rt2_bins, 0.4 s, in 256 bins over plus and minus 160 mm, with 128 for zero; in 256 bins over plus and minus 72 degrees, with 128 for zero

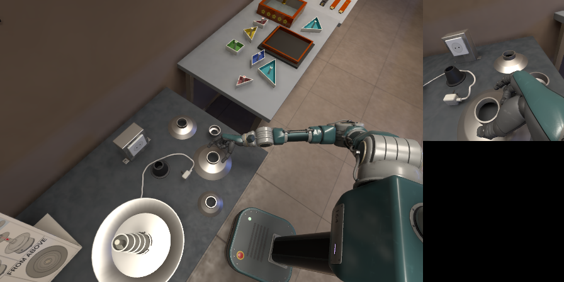R 461 -221 73, 36 67 -65, 88 -47 0, 55, tips 15 -1 125, 15 94 126, 6 44 74, -10 40 66, -22 39 60. Base. Camera 418 161 898, 9 -46 -88, -93 -35 8

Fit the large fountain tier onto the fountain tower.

0 133 137 110 128 128 128 109 128 128 128 128 128 128 128 128 128 128 128 128 128 128 128 128 128 128
